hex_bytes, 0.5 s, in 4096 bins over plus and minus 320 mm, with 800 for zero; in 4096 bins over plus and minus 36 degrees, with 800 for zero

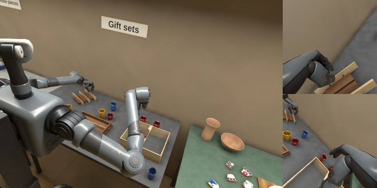R 66 647 828, -1 100 -1, 20 1 98, 96, tips 17 -13 122, 29 106 123, 6 107 125, -13 41 67. L -391 836 1306, 9 99 10, -69 13 -71, 11, tips 17 -33 123, 25 -60 125, 6 -60 124, -13 -40 66. Base. Camera 1737, 6 53 85, 99 -12 0

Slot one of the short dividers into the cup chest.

8008008008008008000008008008008008008008008008008008008007E97F78297F9802816E3C800800800800800800800800800800800800800800800
